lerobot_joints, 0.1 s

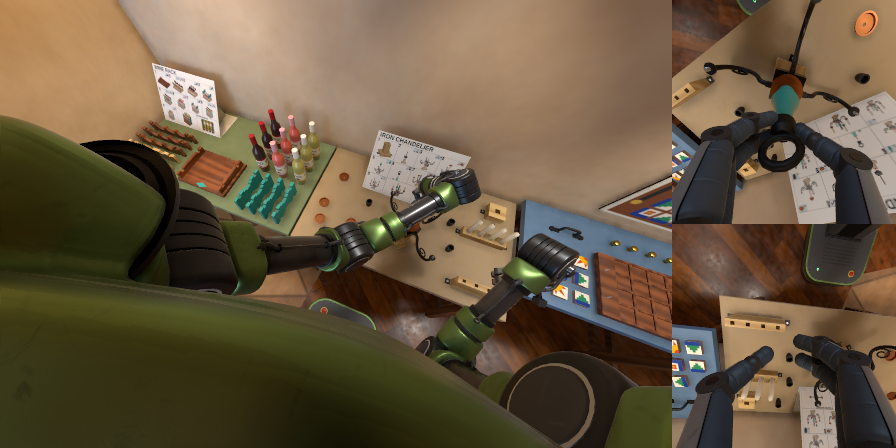R joints 21 -3 126 -31 -99 -135, 402 -400 1141, -1 3 -100, -21 98 3, 22, tips 0 -20 146, 12 19 146, -12 19 146. L joints -40 34 68 -39 -99 -89, 582 -118 1107, 6 -9 -99, 56 83 -4, 16, tips 0 18 144, 12 -15 146, -12 -15 146. Torso joints 844. Base. Camera 90 21 1828, 39 16 -91, 38 -92 0
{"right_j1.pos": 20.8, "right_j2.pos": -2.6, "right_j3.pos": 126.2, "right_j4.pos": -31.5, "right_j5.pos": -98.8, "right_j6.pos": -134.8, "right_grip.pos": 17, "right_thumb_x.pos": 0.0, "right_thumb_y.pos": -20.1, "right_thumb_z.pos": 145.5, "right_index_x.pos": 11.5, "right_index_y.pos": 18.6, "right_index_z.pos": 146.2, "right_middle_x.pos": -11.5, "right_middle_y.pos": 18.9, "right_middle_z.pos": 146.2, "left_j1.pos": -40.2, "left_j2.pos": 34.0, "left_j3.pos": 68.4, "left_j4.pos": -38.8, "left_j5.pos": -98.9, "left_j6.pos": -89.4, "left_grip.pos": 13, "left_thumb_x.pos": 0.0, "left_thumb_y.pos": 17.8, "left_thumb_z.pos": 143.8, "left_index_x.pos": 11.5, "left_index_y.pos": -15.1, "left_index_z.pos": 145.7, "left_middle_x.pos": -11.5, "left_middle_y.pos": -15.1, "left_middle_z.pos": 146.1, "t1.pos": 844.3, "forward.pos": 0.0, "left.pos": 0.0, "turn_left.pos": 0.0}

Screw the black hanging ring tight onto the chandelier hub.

{"right_j1.pos": 20.8, "right_j2.pos": -2.7, "right_j3.pos": 126.2, "right_j4.pos": -31.5, "right_j5.pos": -98.7, "right_j6.pos": -134.8, "right_grip.pos": 18, "right_thumb_x.pos": 0.0, "right_thumb_y.pos": -20.8, "right_thumb_z.pos": 145.1, "right_index_x.pos": 11.5, "right_index_y.pos": 18.7, "right_index_z.pos": 146.2, "right_middle_x.pos": -11.5, "right_middle_y.pos": 19.3, "right_middle_z.pos": 146.2, "left_j1.pos": -38.6, "left_j2.pos": 29.0, "left_j3.pos": 76.8, "left_j4.pos": -32.0, "left_j5.pos": -84.2, "left_j6.pos": -115.5, "left_grip.pos": 1, "left_thumb_x.pos": 0.0, "left_thumb_y.pos": -2.9, "left_thumb_z.pos": 135.0, "left_index_x.pos": 11.5, "left_index_y.pos": 1.5, "left_index_z.pos": 138.7, "left_middle_x.pos": -11.5, "left_middle_y.pos": 2.3, "left_middle_z.pos": 139.2, "t1.pos": 844.3, "forward.pos": 0.2, "left.pos": -0.1, "turn_left.pos": 0.0}
